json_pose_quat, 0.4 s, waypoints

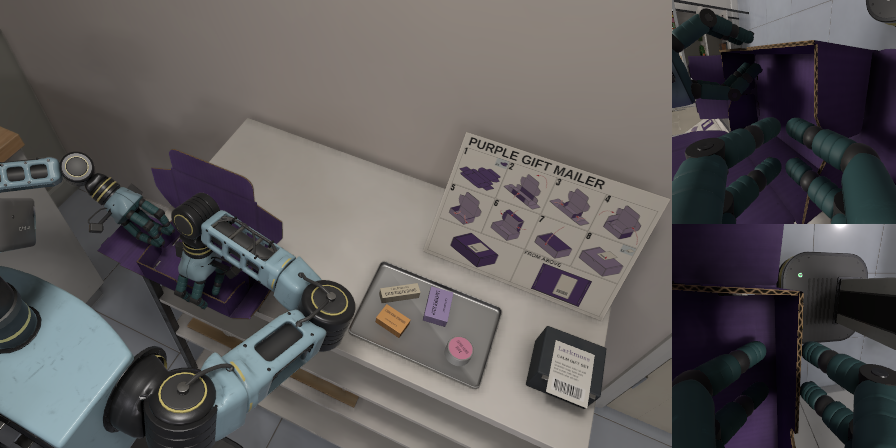R 341 -22 51, -21 0 -98, -98 -1 21, 26, tips 19 -21 131, 19 21 131, -19 21 131, -19 -21 131. L 412 128 80, 1 -82 -57, 0 57 -82, 3, tips 19 9 130, 19 -10 131, -19 -10 131, -19 9 131. Base. Camera -44 -490 1029, 56 24 -80, 44 -90 3
{"right": {"position": [0.341, -0.022, 0.051], "rotation": [0.075, 0.707, -0.699, -0.073], "gripper": 0.026, "thumb": [0.019, -0.021, 0.131], "index": [0.019, 0.021, 0.131], "middle": [-0.019, 0.021, 0.131], "ring": [-0.019, -0.021, 0.131]}, "left": {"position": [0.412, 0.128, 0.080], "rotation": [0.004, -0.004, 0.885, -0.466], "gripper": 0.003, "thumb": [0.019, 0.009, 0.130], "index": [0.019, -0.010, 0.131], "middle": [-0.019, -0.010, 0.131], "ring": [-0.019, 0.009, 0.131]}, "base": [0.000, 0.000, 0.000]}

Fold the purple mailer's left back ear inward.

{"right": {"position": [0.345, -0.038, 0.108], "rotation": [0.074, 0.675, -0.727, -0.100], "middle": [-0.019, 0.022, 0.131], "ring": [-0.019, -0.022, 0.130]}, "left": {"position": [0.412, 0.127, 0.076], "rotation": [0.002, -0.004, 0.884, -0.468], "gripper": 0.009, "thumb": [0.019, 0.015, 0.132], "ring": [-0.019, 0.021, 0.134]}}
